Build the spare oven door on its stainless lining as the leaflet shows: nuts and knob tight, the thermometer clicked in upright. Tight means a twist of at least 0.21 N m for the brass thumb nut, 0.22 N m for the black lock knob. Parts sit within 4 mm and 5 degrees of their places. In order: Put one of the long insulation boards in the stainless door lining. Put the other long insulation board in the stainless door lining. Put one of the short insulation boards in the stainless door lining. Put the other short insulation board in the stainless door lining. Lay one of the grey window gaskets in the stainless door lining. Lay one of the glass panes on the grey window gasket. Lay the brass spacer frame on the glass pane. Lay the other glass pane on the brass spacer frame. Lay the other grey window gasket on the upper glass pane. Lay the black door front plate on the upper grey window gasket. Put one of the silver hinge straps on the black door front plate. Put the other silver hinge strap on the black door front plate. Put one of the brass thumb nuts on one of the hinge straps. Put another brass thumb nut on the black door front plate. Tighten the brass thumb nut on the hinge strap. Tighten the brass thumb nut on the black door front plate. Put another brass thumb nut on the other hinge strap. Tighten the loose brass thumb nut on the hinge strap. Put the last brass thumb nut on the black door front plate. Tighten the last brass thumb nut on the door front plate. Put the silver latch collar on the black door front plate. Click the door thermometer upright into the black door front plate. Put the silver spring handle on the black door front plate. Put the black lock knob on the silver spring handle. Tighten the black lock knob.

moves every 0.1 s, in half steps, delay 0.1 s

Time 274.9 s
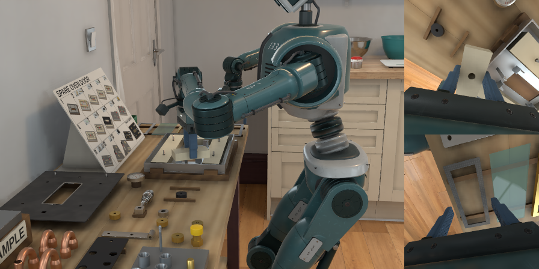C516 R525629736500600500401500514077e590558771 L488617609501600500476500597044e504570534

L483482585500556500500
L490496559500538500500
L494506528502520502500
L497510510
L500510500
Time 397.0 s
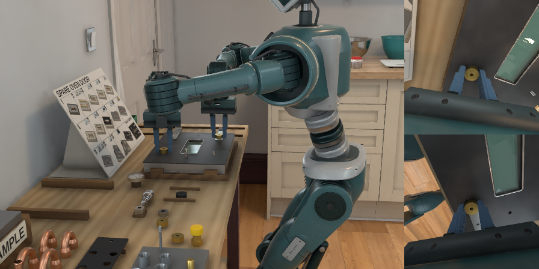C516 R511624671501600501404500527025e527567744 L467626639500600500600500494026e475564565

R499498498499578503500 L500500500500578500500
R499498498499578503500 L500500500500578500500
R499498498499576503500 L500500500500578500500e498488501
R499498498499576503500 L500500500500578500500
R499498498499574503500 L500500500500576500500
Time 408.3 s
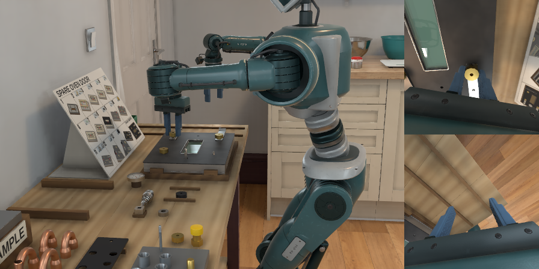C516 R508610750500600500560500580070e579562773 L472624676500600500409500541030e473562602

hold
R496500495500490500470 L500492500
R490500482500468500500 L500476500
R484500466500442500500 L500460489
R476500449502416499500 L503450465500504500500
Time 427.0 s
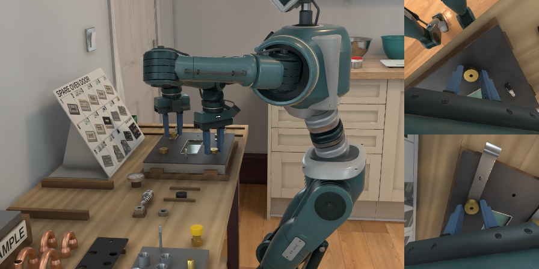C516 R472623676500600500586500551034e522579732 L505625634500600500423500436034e474548569

R500500500500378500500 L500500500502378499500e500508494
R500500500502378499500 L500500500502378499500
R500500500500378500500 L500500500500378500500
R499500498500378500500 L500500500500376500500
R500500500500378500500 L500500500500378500500
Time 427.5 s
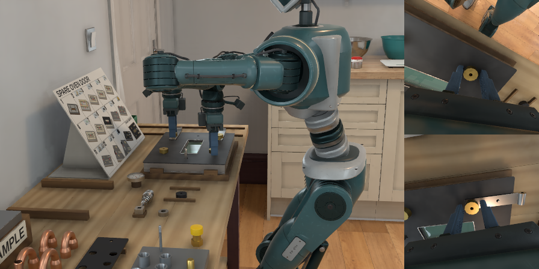C516 R472623676500600500504500600034e521574733 L505625634500600500511500401034e474551568

R500500500500378500500 L500500500500378500500e499508498
R500500500500378500500 L500500500500378500500
R500500500500378500500 L500500500501378502500
R500500500502378499500 L500502500503378501500
R500498500500378500500 L500500500502378499500e501508497
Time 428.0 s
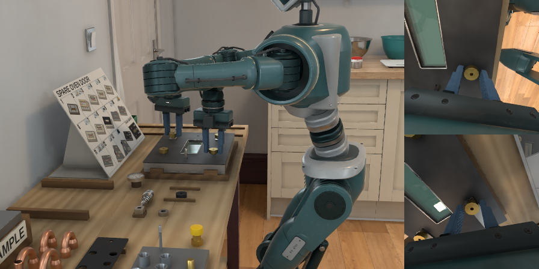C516 R472623677500600500408500539034e521570734 L505625634500600500597500475034e474555567

R500500500500378500500 L500500500502378499500
R501500502500378500500 L501500502500378500500
R500500500500378500500 L500500500502376499500
R499500498502378499500 L500500500502378499500
R500500500502378499500 L500500500502378499500e502508499
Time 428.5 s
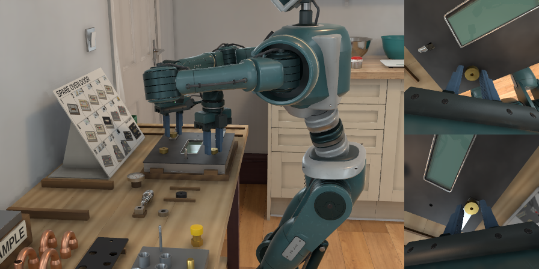C516 R472623677499600500423499436034e521567734 L505625634500600500566500576034e474558566

R500500500500378500500 L500500500500378500500
R500500500500378500500 L500500500500378500500
R500500500500376500500 L500500500502378499500
R499500498502378499500 L500500500502378499500
R500500500502394499482 L500500500500394500482e501512497
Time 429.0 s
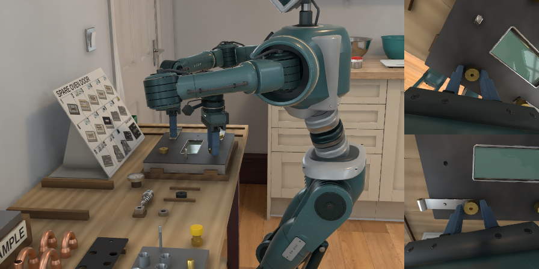C516 R472623676499600499522499403034e521565735 L505625634500600500463500593034e475562566

R500500500500476500500 L500500500500474500500
R501500502500564500500 L500500500501564502500
R502502499500612500500 L502500499500614500500e499486503
R502502499500622500500 L502500499498624501500
R502502499498624501500 L502502499498624501500e497482503
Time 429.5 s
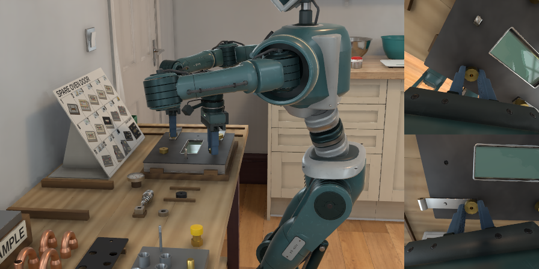C516 R472623677499600500500500400025e520564734 L505625634500600500484500599025e475562566

R501502497498624501500e502516499 L503502497498624501500
R501502497498622501500 L503502497498624501500
R501502497498622501500 L503502497497622499500e498482507
R501502497498622501500 L503502497496622499500
R501502497498622501500 L502502495496624501500
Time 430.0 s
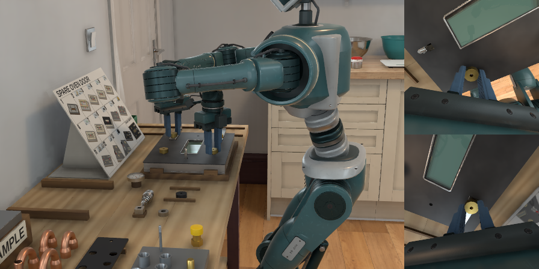C516 R472623677500600501411500455025e521567734 L505625634500600501580499559025e474558566

R501502497498622501500 L501502496496624501500
R501502497499622503500 L501502496496624501500
R499502498499624503500 L501502496496624501500e498484505
R499502496499624503500 L501502496496622501500
R499502498498622501500 L500502494496622501500
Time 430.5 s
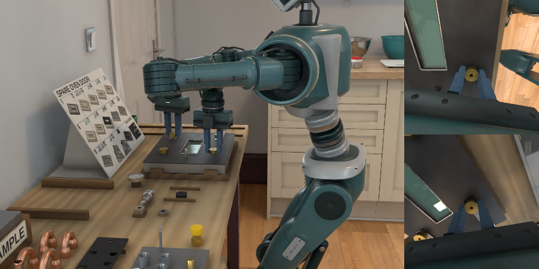C516 R473623677500600501419500559025e521570734 L505625634501600501589500454025e474555567

R499502498499622503500 L498502494498622501500e501484502
R499502498499622503500 L499502496498624501500
R499502498498622501500 L499502496498624501500
R497502499500622500500 L499502496498624501500e499482509
R497502499500622500500e504518492 L499502496499622503500
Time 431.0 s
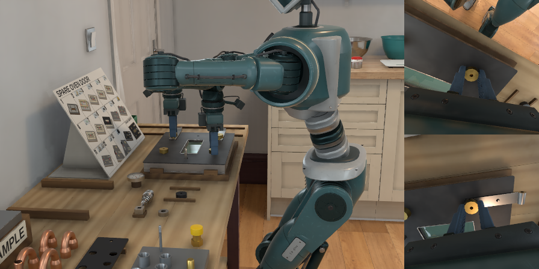C516 R473623677500600500516500599025e521574733 L505625634501600501500501400025e474552568

R497502499498624501500 L499502496499622503500
R498502501498624501500 L499502496498622501500
R498502501498622501500 L499502498496624501500
R498502501500622500500 L499502498496624501500
R498502501500624500500 L499502498498624501500e501484508
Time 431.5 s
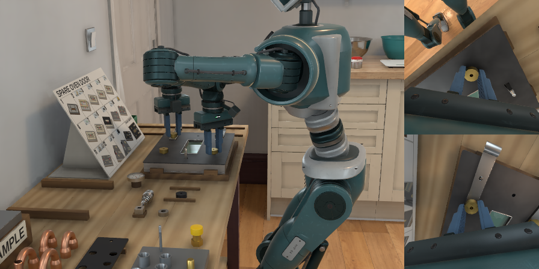C516 R473623676501600500591499541025e522578732 L505625634500600501416501445025e474548569

R498502501501608502515 L499502498498606501515
R500502500501524502509 L499502498498524501509
R500502500500434500500 L500502500500436500500
R500498500500388500500 L498500501501388502500
R498498501500380500500 L500500500501378502500e499510496
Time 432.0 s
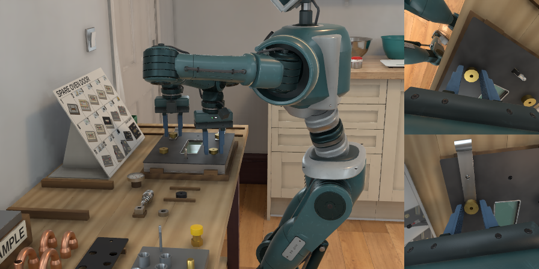C516 R472624676500600500600500510034e523580731 L505625634500600500403500475034e474547570

R501500502500378500500 L500500500502378499500
R500500500500378500500 L500498500502378499500
R500500500502378499500 L500498500500378500500e499510496
R500500500500378500500 L500500500500378500500
R500500500500376500500 L501502502501378502500
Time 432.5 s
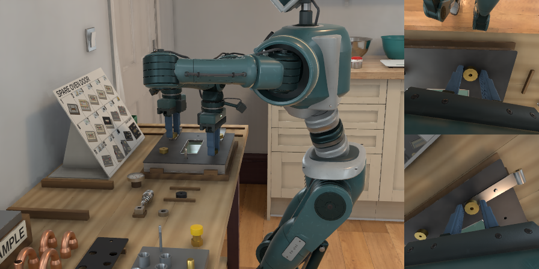C516 R472623676501600500537499593034e522575732 L505625634500600500478500402034e474550568

R500500500500376500500 L500502500501378502500e499512496
R500500500500378500500 L500500500502378499500
R500500500500378500500 L500500500502378499500
R500500500500378500500 L500500500500376500500e499510498
R500500500502378499500 L500500500500378500500
